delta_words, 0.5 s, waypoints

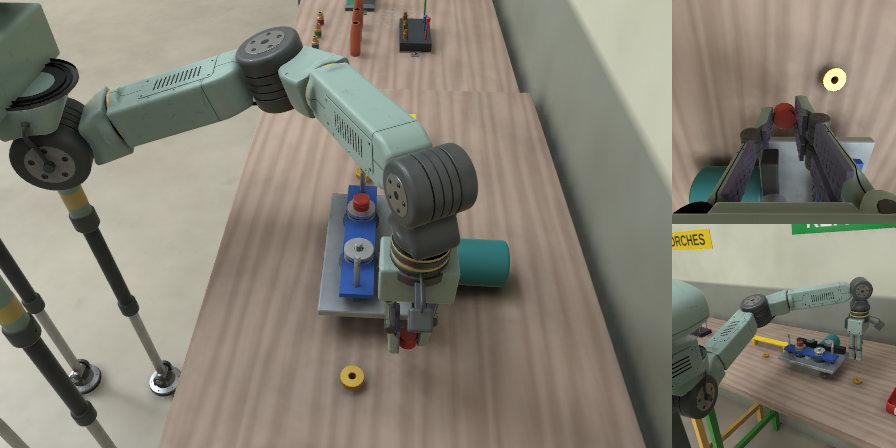R 84 587 391, 0 100 0, -100 0 8, 23. Base. Camera 670, -1 71 71, 100 1 0

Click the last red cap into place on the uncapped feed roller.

R left 35 up 102 away 75 tipaway 0 close 10 B500500500
